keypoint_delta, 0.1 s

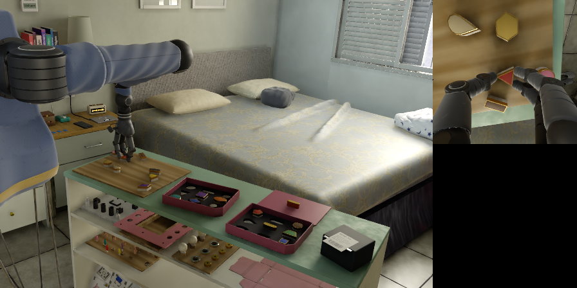R -383 761 1850, 0 100 -1, -65 1 76, 31, tips 0 -27 177, 15 26 179, -15 26 179. Base. Camera 798, 2 35 94, 100 -5 0

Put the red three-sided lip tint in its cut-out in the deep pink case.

R500501501489500512510499487t500512497i500491498m500492497 B500500500
